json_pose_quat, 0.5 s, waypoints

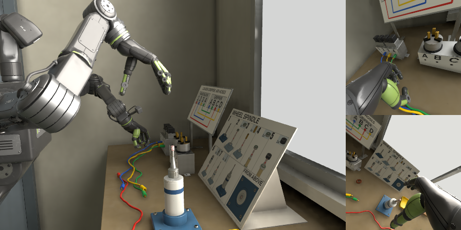R 431 -263 368, 0 0 -100, 100 0 0, 96, tips 15 -12 123, 21 106 124, 4 106 125, -13 107 122, -28 104 102. L 463 227 74, 13 -21 -97, -68 -73 7, 12, tips 17 -28 106, 17 -66 107, 6 -43 74, -10 -40 66, -21 -39 60. Base. Camera 352 -1050 418, 19 97 -15, 98 -20 -3
{"right": {"position": [0.431, -0.263, 0.368], "rotation": [0.000, -0.708, -0.707, 0.001], "gripper": 0.096, "thumb": [0.015, -0.012, 0.123], "index": [0.021, 0.106, 0.124], "middle": [0.004, 0.106, 0.125], "ring": [-0.013, 0.107, 0.122], "little": [-0.028, 0.104, 0.102]}, "left": {"position": [0.463, 0.227, 0.074], "rotation": [0.076, 0.926, -0.356, 0.100], "gripper": 0.012, "thumb": [0.017, -0.028, 0.106], "index": [0.017, -0.066, 0.107], "middle": [0.006, -0.043, 0.074], "ring": [-0.010, -0.040, 0.066], "little": [-0.021, -0.039, 0.060]}, "base": [0.000, 0.000, 0.000]}

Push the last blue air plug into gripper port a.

{"right": {"position": [0.431, -0.264, 0.368]}, "left": {"position": [0.389, 0.039, 0.067], "rotation": [0.027, 0.777, -0.620, 0.106], "gripper": 0.013, "thumb": [0.016, -0.028, 0.106]}}
